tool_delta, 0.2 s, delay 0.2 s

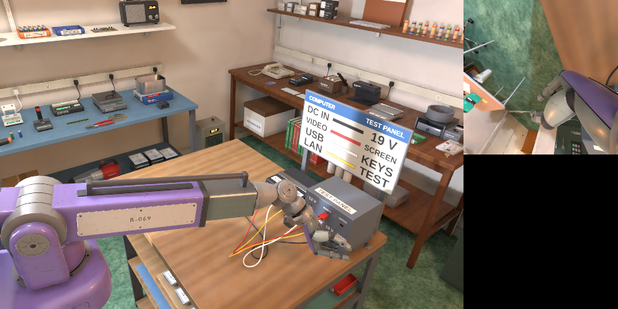R 322 681 653, 88 1 -47, -1 100 2, 8, tips 15 29 122, 15 66 123, 6 36 87, -8 31 78, -18 32 70. Base. Camera 825, 1 50 86, 100 -2 0

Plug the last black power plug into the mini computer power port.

R499501500500500500505t499494501i499509500m500500499r500500499l500500500 B500500500
